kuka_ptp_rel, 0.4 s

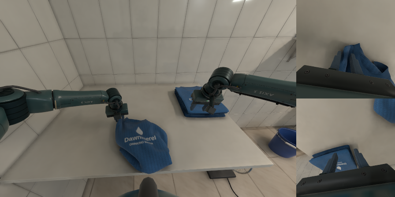R joints 97 54 -97 106 -103 76 -122, 519 -250 967, 34 -2 -94, 7 100 0, 50. L joints 89 31 -109 85 -103 66 -109, 559 171 843, 23 6 -97, 22 -97 -1, 27. Torso joints 376. Base. Head 0 36. Camera 117 0 1320, 81 0 -59, 0 -100 0

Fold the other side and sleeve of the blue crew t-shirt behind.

L: PTP_REL {A1 0.04, A2 0.06, A3 0.02, A4 0.14, A5 -0.01, A6 0.02, A7 0.06}
L: GRIP(15.7)
